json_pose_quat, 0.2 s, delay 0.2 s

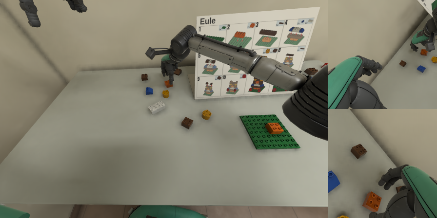R 685 100 47, 1 0 -100, 87 50 1, 55, tips 16 12 125, 24 82 126, 7 81 125, -10 40 66, -21 39 60. L 498 299 333, 0 -1 -100, -99 17 0, 96, tips 15 12 123, 21 -106 124, 4 -106 125, -13 -107 122, -28 -104 102. Base. Head 11 33. Camera 218 17 380, 63 16 -76, 18 -98 -6
{"right": {"position": [0.685, 0.100, 0.047], "rotation": [0.002, 0.500, 0.866, 0.002], "gripper": 0.055, "thumb": [0.016, 0.012, 0.125], "index": [0.024, 0.082, 0.126], "middle": [0.007, 0.081, 0.125], "ring": [-0.010, 0.040, 0.066], "little": [-0.021, 0.039, 0.060]}, "left": {"position": [0.498, 0.299, 0.333], "rotation": [0.001, 0.645, -0.764, 0.004], "gripper": 0.096, "thumb": [0.015, 0.012, 0.123], "index": [0.021, -0.106, 0.124], "middle": [0.004, -0.106, 0.125], "ring": [-0.013, -0.107, 0.122], "little": [-0.028, -0.104, 0.102]}, "base": [0.000, 0.000, 0.000], "head": [0.190, 0.567]}

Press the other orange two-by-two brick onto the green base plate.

{"right": {"position": [0.686, 0.100, 0.025], "rotation": [0.003, 0.495, 0.869, 0.002], "gripper": 0.040, "thumb": [0.015, 0.019, 0.125], "index": [0.024, 0.073, 0.126], "middle": [0.007, 0.073, 0.125]}}
